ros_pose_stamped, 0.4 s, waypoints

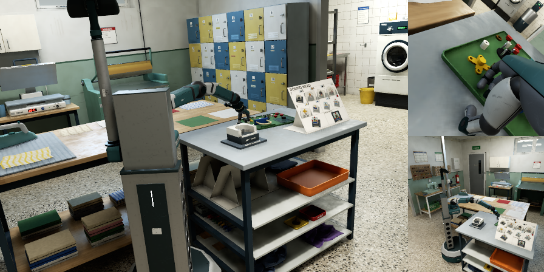R 709 -454 2, 10 9 -99, 69 -73 0, 21, tips 17 22 106, 17 72 107, 6 43 74. Base. Camera -1533 -404 624, 95 10 -29, 8 -99 -8
pose: {position: {x: 0.7092, y: -0.4540, z: 0.0021}, orientation: {x: -0.927, y: -0.370, z: -0.062, w: 0.024}}
gripper: {position: 0.0208}
thumb: {thumb_x: 0.0166, thumb_y: 0.0219, thumb_z: 0.1065}
index: {index_x: 0.0168, index_y: 0.0719, index_z: 0.1073}
middle: {middle_x: 0.0065, middle_y: 0.0434, middle_z: 0.0740}
base: {forward: 0.0000, left: 0.0000, turn_left: 0.000}

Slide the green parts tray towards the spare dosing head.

pose: {position: {x: 0.7051, y: -0.4483, z: 0.0014}, orientation: {x: -0.927, y: -0.369, z: -0.062, w: 0.025}}
gripper: {position: 0.0207}
thumb: {thumb_x: 0.0165, thumb_y: 0.0217, thumb_z: 0.1067}
index: {index_x: 0.0161, index_y: 0.0718, index_z: 0.1077}
middle: {middle_x: 0.0069, middle_y: 0.0434, middle_z: 0.0746}
